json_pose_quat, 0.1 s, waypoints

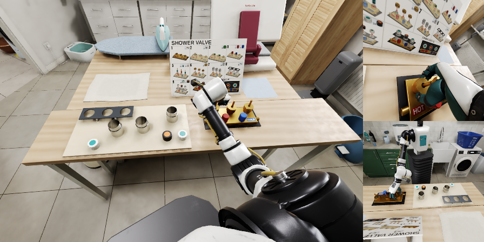R 473 -460 67, 1 1 -100, 46 -89 0, 38, tips 15 20 124, 23 73 125, 5 73 125, -10 43 56, -22 41 51. Base. Camera 81 -41 630, 54 -32 -78, -48 -88 2
{"arm": {"position": [0.473, -0.460, 0.067], "rotation": [0.002, -0.971, -0.238, -0.005], "gripper": 0.038, "thumb": [0.015, 0.020, 0.124], "index": [0.023, 0.073, 0.125], "middle": [0.005, 0.073, 0.125], "ring": [-0.010, 0.043, 0.056], "little": [-0.022, 0.041, 0.051]}, "base": [0.000, 0.000, 0.000]}

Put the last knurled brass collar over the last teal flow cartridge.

{"arm": {"position": [0.472, -0.462, 0.067], "rotation": [0.000, -0.993, 0.118, 0.001], "gripper": 0.024, "thumb": [0.017, 0.054, 0.113], "index": [0.022, 0.055, 0.120], "middle": [0.006, 0.055, 0.119], "ring": [-0.010, 0.043, 0.055], "little": [-0.021, 0.041, 0.051]}}
